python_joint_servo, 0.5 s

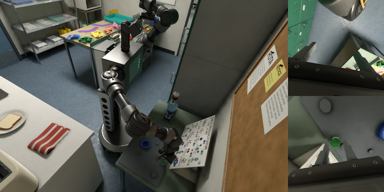R joints 93 44 -123 78 -60 8 61, 558 -432 814, 0 0 -100, -91 42 0, 41. L joints 140 -11 16 126 83 81 -161, 75 380 1361, -6 14 -99, -99 -12 4, 110. Torso joints 728. Base. Camera 484 -893 1807, -19 69 -69, 93 35 9
right.servo_j([1.621, 0.762, -2.153, 1.363, -1.040, 0.145, 1.061])
right.gripper.move(0.041)
left.servo_j([2.444, -0.186, 0.275, 2.204, 1.450, 1.413, -2.812])
left.gripper.move(0.110)
torso.move(0.728)
base.move(0.000, 0.000, 0.000)

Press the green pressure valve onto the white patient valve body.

right.servo_j([1.577, 0.749, -2.153, 1.327, -1.007, 0.137, 1.049])
left.servo_j([2.445, -0.186, 0.274, 2.204, 1.450, 1.414, -2.813])
